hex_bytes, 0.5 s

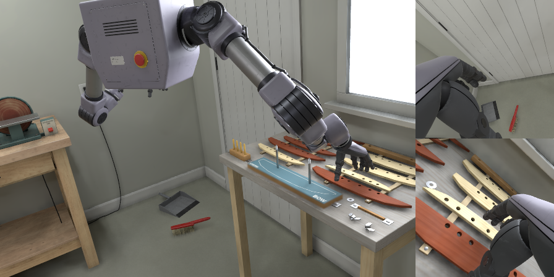R 411 603 1080, -2 100 -1, 84 2 55, 96, tips 15 -12 123, 26 105 124, 5 106 125, -16 106 122, -40 102 103. L -292 368 1653, 0 100 1, -50 1 -87, 96, tips 15 12 123, 26 -105 124, 5 -106 125, -16 -106 122, -39 -100 104. Base. Camera 661, -5 36 93, 99 13 0

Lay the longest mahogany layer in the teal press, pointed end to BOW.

7897DB8AF7F77E582C36C8038BD8117EF75480D80076A7FF81174F80081578E837800800800800800800000800800800800800800800800800800800800800800800800800800
